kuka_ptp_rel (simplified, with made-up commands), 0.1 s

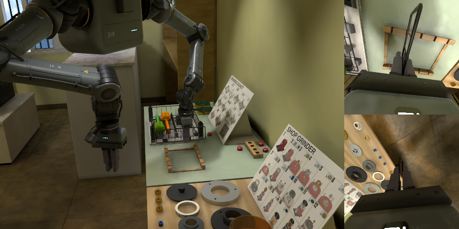R joints 39 72 -74 131 -73 -32 32, 250 -312 251, 0 0 -100, -94 -34 1, 12. L joints 28 63 -95 112 -33 -43 -27, 175 293 86, 0 0 -100, 60 -80 0, 8. Torso joints 616. Base. Camera 895 -990 742, -50 80 -34, 86 51 -4

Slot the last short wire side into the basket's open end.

L: PTP_REL {A1 -1.05, A2 4.06, A3 -0.77, A4 2.08, A5 3.18, A6 0.98, A7 -2.98}
L: GRIP(0.0)
